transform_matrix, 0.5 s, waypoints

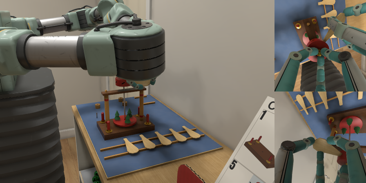R 510 -108 217, 45 22 -87, -62 77 -13, 33, tips 0 -23 146, 22 13 146, -22 13 146. L 456 -33 234, 8 -28 -96, 25 -92 29, 8, tips 0 10 146, 10 -8 146, -12 -5 146. Base. Camera 179 -814 447, 37 87 -32, 92 -39 0
right matrix: -0.643 -0.620 0.450 0.510 -0.594 0.775 0.218 -0.108 -0.484 -0.127 -0.866 0.217; gripper: 0.033; thumb: 0.000 -0.023 0.146; index: 0.022 0.013 0.146; middle: -0.022 0.013 0.146
left matrix: 0.964 0.253 0.080 0.456 0.265 -0.922 -0.283 -0.033 0.002 0.295 -0.956 0.234; gripper: 0.008; thumb: 0.000 0.010 0.146; index: 0.010 -0.008 0.146; middle: -0.012 -0.005 0.146
base: 0.000 0.000 0.000

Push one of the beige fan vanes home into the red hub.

right matrix: -0.342 -0.882 0.324 0.536 -0.802 0.454 0.387 -0.079 -0.489 -0.127 -0.863 0.217; gripper: 0.018; thumb: 0.000 -0.019 0.145; index: 0.008 0.009 0.140; middle: -0.009 0.011 0.142
left matrix: 0.964 0.253 0.080 0.456 0.265 -0.922 -0.283 -0.033 0.002 0.294 -0.956 0.234; gripper: 0.000; thumb: 0.000 0.007 0.144; index: 0.005 -0.002 0.142; middle: -0.006 -0.005 0.144
